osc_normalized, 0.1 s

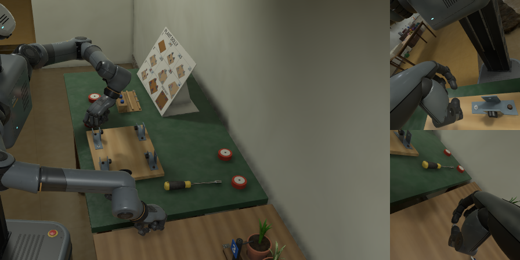R 626 -419 908, 1 0 -100, 77 64 1, 0, tips 17 34 108, 25 54 109, 6 45 64, -14 42 57. L 385 96 933, 1 0 -100, 70 71 0, 8, tips 17 -29 108, 25 -64 109, 6 -43 74, -13 -40 67. Base. Camera 644 -1416 2022, 7 81 -58, 100 -2 9

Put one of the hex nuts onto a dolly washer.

[-0.001, 0.002, 0.064, 0.000, 0.000, 0.000, 1.00, 0.000, 0.000, 0.000, 0.000, 0.000, 0.000, 0.000, 0.000, 0.000, 0.000, 0.000, 0.000, 0.000, 0.000, 0.062, 0.000, 0.000, 0.000, 0.83, 0.000, 0.000, 0.000, 0.000, 0.000, 0.000, 0.000, 0.000, 0.000, 0.000, 0.000, 0.000, 0.000, 0.000, 0.000]
